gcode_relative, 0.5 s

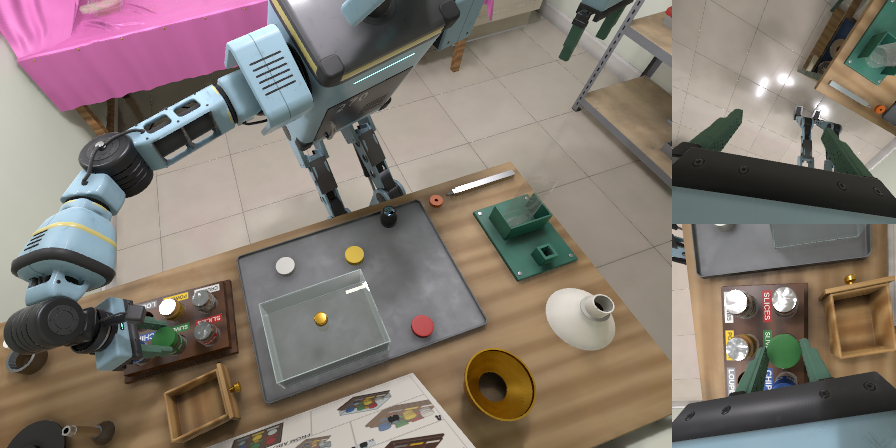R 372 -683 95, 4 33 -94, 99 -13 0, 44. L 395 366 281, 0 0 -100, 0 -100 0, 110. Base. Camera 733 -456 769, -47 24 -85, 55 83 -8

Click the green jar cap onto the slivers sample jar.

T1 G91 G1 X0.0 Y0.1 Z-17.3 A0.0 B0.0 C0.0 S30.1
